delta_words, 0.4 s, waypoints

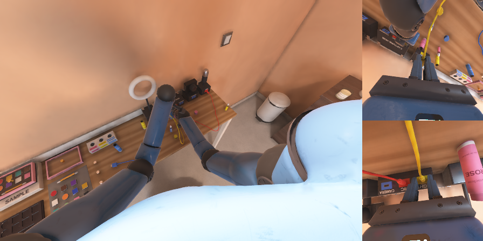R -78 810 598, -41 64 65, -85 0 -53, 26. L -91 629 458, -14 95 29, -59 16 -79, 11. Base. Camera 1656, 0 85 53, 100 0 0

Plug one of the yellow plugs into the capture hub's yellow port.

R right 12 up 41 near 11 L left 37 down 24 away 2 tipaway 4 cw 8 tipleft 1 close 11 B500500500
